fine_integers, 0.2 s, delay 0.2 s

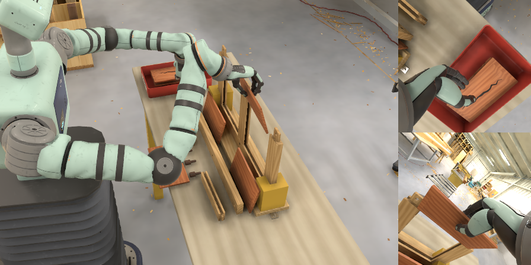R 606 -40 351, 30 2 -95, 95 6 30, 9, tips 13 29 104, 18 50 106, 4 52 104. L 447 515 74, -11 83 -54, -7 54 84, 27, tips 13 -20 104, 18 -61 105, 3 -60 105. Base. Camera 335 -989 1075, 10 74 -67, 99 -14 0
60567,-3983,35107,20013,21233,3240,939,1337,2927,10394,1824,5022,10552,353,5228,10408,44743,51464,7351,1815,-26996,-14684,2722,1256,-2030,10429,1766,-6057,10481,314,-5966,10531,0,0,0

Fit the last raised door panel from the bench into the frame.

60551,-3970,35155,20004,21234,3243,0,1625,4340,9888,1711,3724,10051,328,4963,10333,44721,47625,13104,1280,-27200,-14782,3851,1257,-1303,10425,1766,-6546,10483,314,-6564,10493,-11,0,0
